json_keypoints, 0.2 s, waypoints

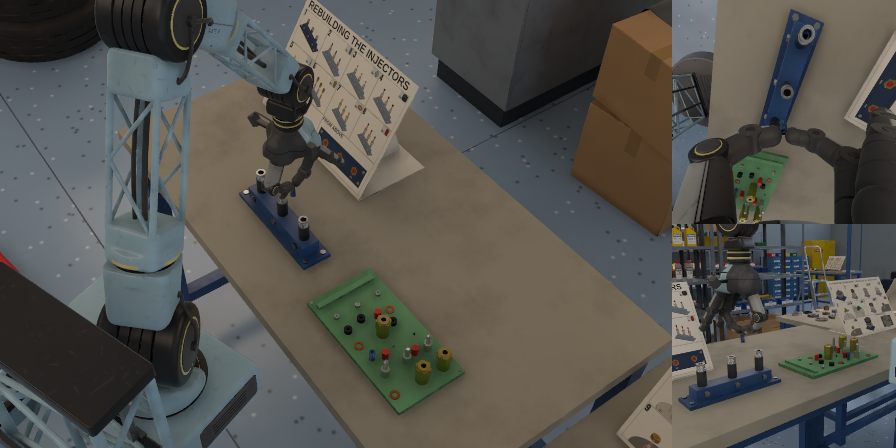R 579 124 153, 1 -1 -100, 100 -8 2, 3, tips 0 -15 158, 30 115 165, 0 11 160, -30 115 165. Camera -392 -682 1434, 54 39 -74, 58 -81 0
{"arm": {"points": [576.9, 124.9, 272.7, 567.0, 125.0, 152.5, 590.3, 123.2, 152.9], "thumb": [0.0, -15.1, 158.1], "index": [30.3, 114.8, 165.5], "middle": [0.0, 11.5, 160.4], "ring": [-30.3, 114.8, 165.5]}}

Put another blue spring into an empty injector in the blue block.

{"arm": {"points": [583.8, 157.7, 266.6, 575.6, 158.4, 146.4, 595.5, 156.8, 146.7], "thumb": [0.0, -12.5, 156.5], "index": [30.3, 114.7, 165.6], "middle": [0.0, 8.0, 158.0], "ring": [-30.3, 114.7, 165.6]}}
